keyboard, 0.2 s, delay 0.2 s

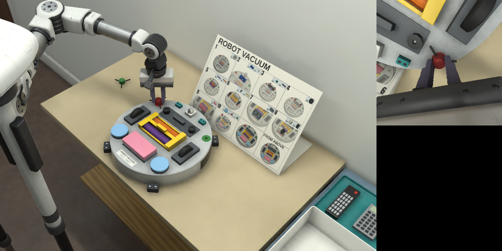R -108 1027 1127, 0 100 0, -100 0 1, 23. Base. Camera 1906, 0 72 70, 100 0 0

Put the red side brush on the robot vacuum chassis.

> f5 x11
